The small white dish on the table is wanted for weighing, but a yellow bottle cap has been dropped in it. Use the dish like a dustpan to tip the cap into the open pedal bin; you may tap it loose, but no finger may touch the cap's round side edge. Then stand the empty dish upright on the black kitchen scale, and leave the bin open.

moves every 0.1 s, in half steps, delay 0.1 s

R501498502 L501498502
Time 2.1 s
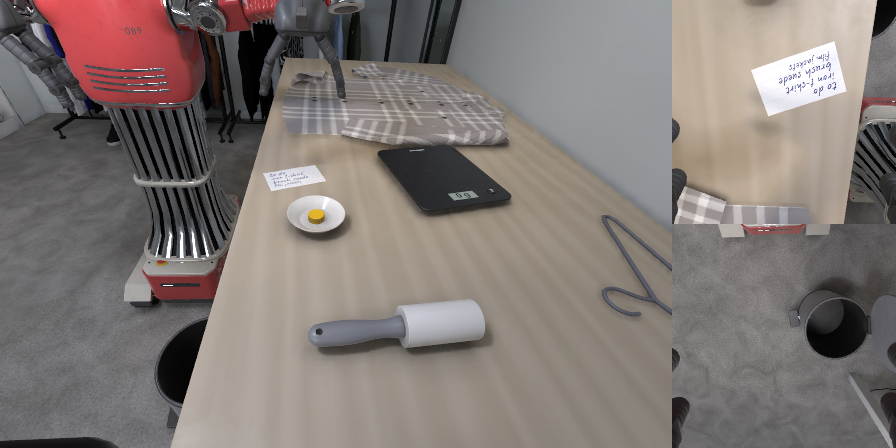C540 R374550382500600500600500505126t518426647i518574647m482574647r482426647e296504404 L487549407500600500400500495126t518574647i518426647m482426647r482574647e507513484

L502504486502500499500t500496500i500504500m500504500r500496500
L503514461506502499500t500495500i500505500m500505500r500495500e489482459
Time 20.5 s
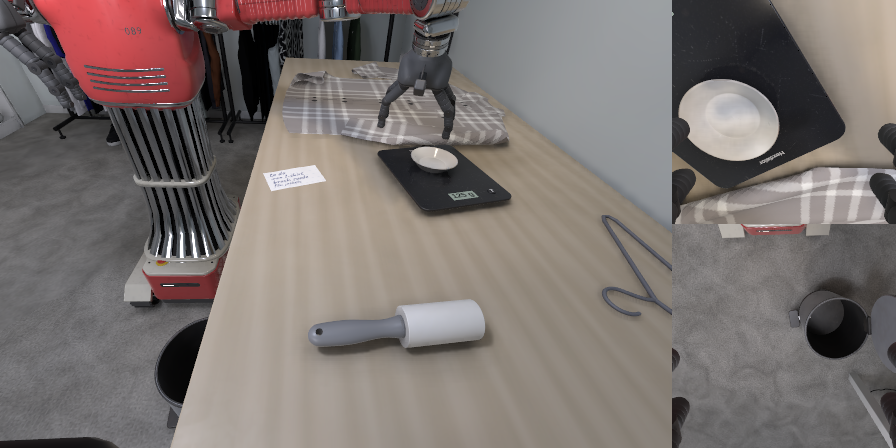C540 R374550383500600500600500505126t518426647i518574647m482574647r482426647e296504404 L543563408509597524405501532119t518567646i518432647m482432647r482567647e504515468

L491492500
hold
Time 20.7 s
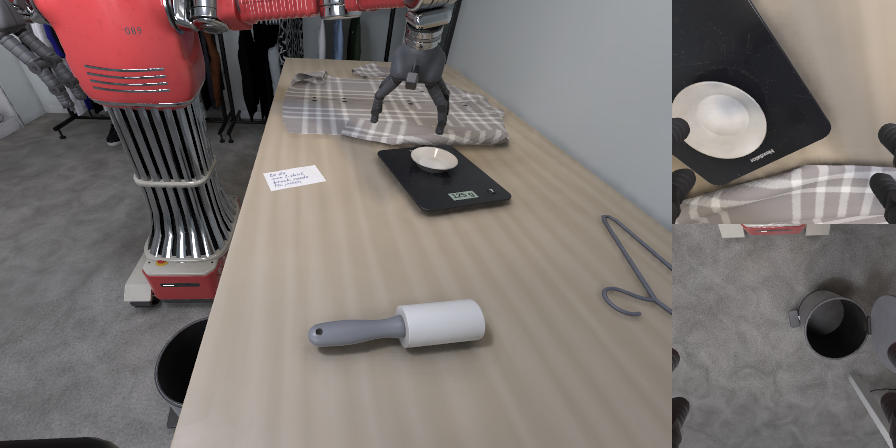C540 R374550383500600500600500505126t518426647i518574647m482574647r482426647e296504404 L541562408509597524405500532119t518567646i518432647m482432647r482567647e504515468

hold
hold
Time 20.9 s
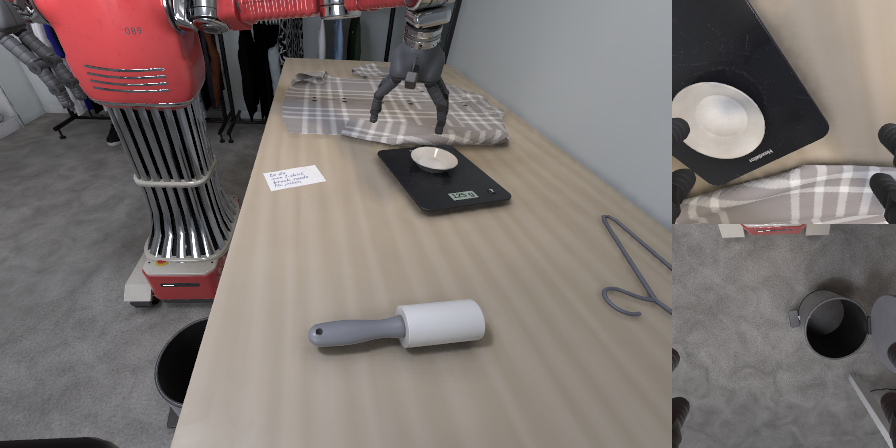C540 R374550383500600500600500505126t518426647i518574647m482574647r482426647e296504404 L541562408508597524405500532119t518567646i518432647m482432647r482567647e504515468

hold
hold
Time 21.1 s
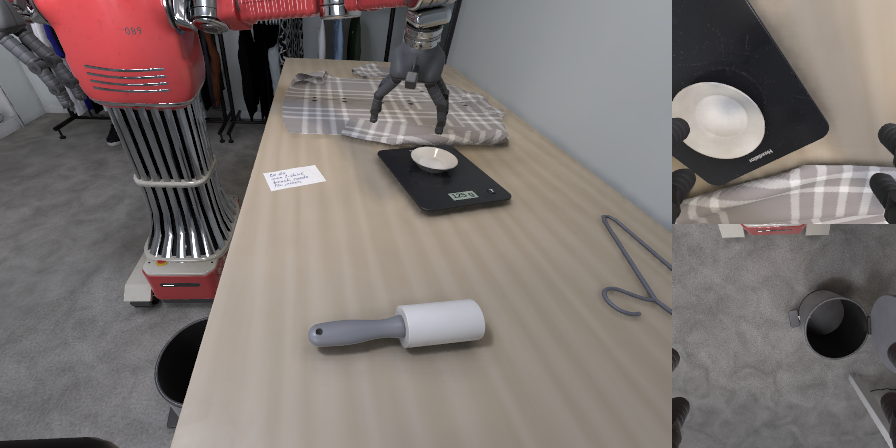C540 R374550383500600500600500505126t518426647i518574647m482574647r482426647e296504404 L541562408508597524405500532119t518567646i518432647m482432647r482567647e504515468

hold
hold
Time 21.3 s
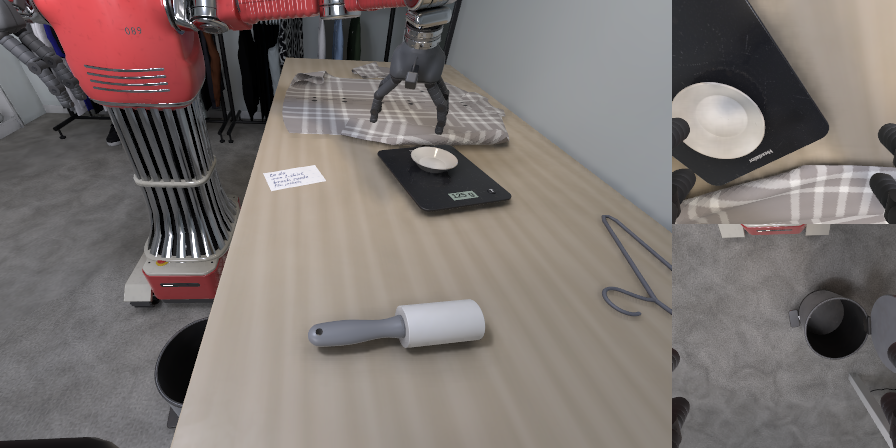C540 R374550383500600500600500505126t518426647i518574647m482574647r482426647e296504404 L541562408508597524405500532119t518567646i518432647m482432647r482567647e504515468

hold
hold
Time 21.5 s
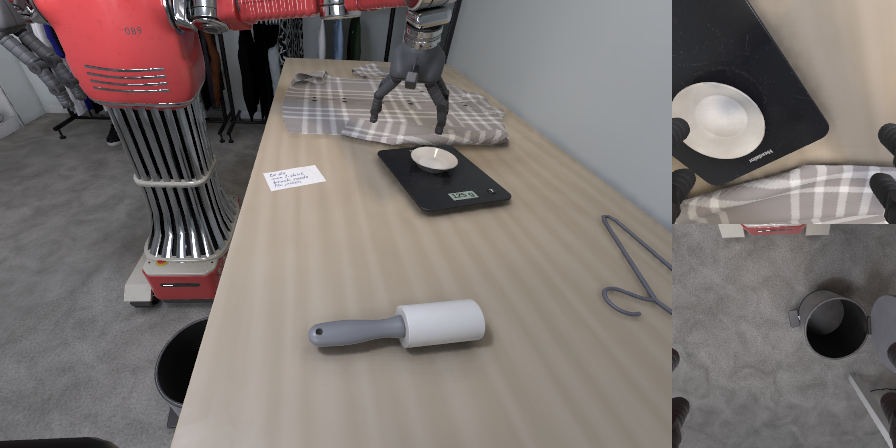C540 R374550383500600500600500505126t518426647i518574647m482574647r482426647e296504404 L541562408508597524405500532119t518567646i518432647m482432647r482567647e504515468

hold
hold
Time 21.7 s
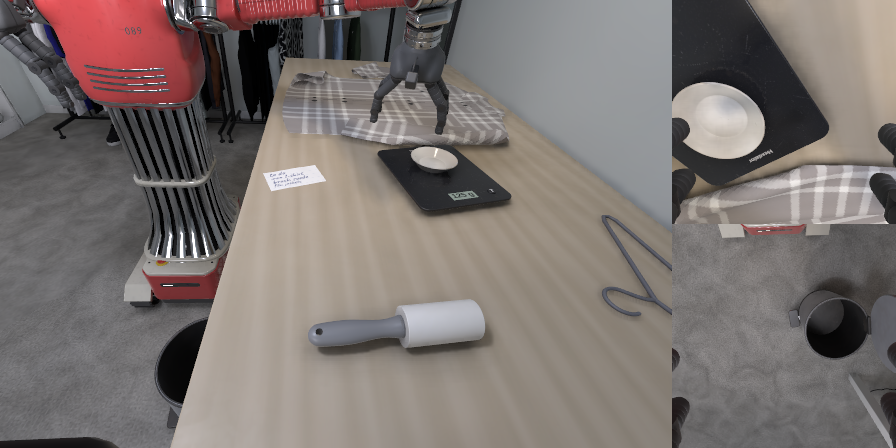C540 R374550383500600500600500505126t518426647i518574647m482574647r482426647e296504404 L541562408508597524405500532119t518567646i518432647m482432647r482567647e504515468

done
